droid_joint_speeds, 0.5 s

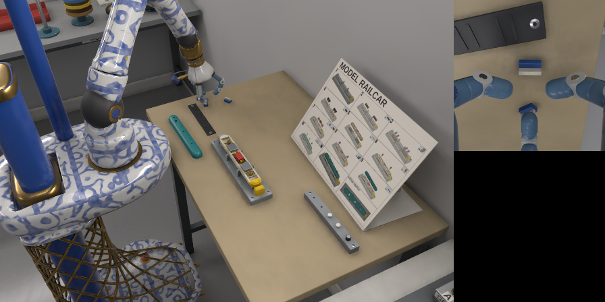R joints -30 30 6 117 -28 26 10, 448 218 35, 21 -5 -98, 65 75 10, 37, tips 0 -27 133, 23 13 133, -23 13 133. Torso joints 581. Base. Camera -9 -1011 950, 29 68 -67, 91 -42 -3

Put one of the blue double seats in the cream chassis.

[-0.03, 0.02, -0.02, 0.00, -0.02, -0.02, 0.03, 0.74, 0.000, 0.000, 0.000, 0.000, 0.000, 0.000, 0.000, 0.000, 0.000, 0.000, 0.000, 0.000, 0.000]
